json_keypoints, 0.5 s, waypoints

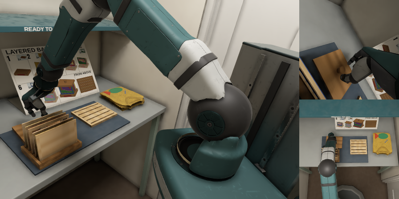R 467 -476 77, -15 -6 -99, 78 -61 -9, 24, tips 15 20 124, 15 74 126, 7 44 74. Base. Camera 305 258 534, -33 -83 -44, -94 30 15
{"arm": {"points": [485.3, -469.4, 195.7, 449.3, -462.6, 79.2, 484.1, -489.9, 75.4], "thumb": [15.2, 19.7, 124.5], "index": [14.9, 74.4, 125.9], "middle": [6.6, 43.8, 73.8]}, "base": [0.0, 0.0, 0.000]}

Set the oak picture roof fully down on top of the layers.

{"arm": {"points": [485.7, -471.8, 164.3, 452.5, -467.2, 47.6, 481.7, -490.1, 44.3], "thumb": [15.2, 23.7, 124.5], "index": [15.0, 70.0, 125.9], "middle": [6.5, 43.7, 73.8]}, "base": [-0.1, 0.0, 0.000]}
